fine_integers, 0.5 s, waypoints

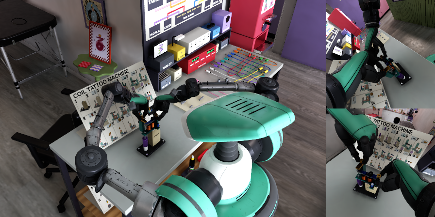R 464 -151 1060, 3 44 -90, 100 1 4, 3, tips 16 34 124, 16 60 126, 7 44 63, -10 43 56, -22 42 51. L 485 -74 1100, -2 -5 -100, 15 99 -5, 0, tips 19 -37 124, 16 -58 125, 7 -45 63, -10 -43 56, -22 -41 51. Base. Camera -223 566 1950, 51 -56 -65, -74 -67 0
46430,-15102,106001,-19632,-20047,-4960,265,1562,3448,12443,1584,5975,12575,694,4449,6327,-1006,4320,5568,-2196,4211,5112,48469,-7356,110024,-2380,-31200,733,0,1872,-3738,12374,1578,-5799,12542,675,-4485,6306,-1046,-4328,5605,-2230,-4124,5130,0,0,0

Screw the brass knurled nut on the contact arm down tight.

46428,-15051,106048,-19616,-20056,-4962,7,1643,5249,11833,1854,4176,11961,688,4404,6327,-1036,4262,5564,-2158,4215,5128,48669,-7342,110102,-3471,-31077,687,0,1849,-7638,10123,2576,-1511,9649,666,-4449,6356,-1027,-4296,5617,-2158,-4138,5216,0,4,2
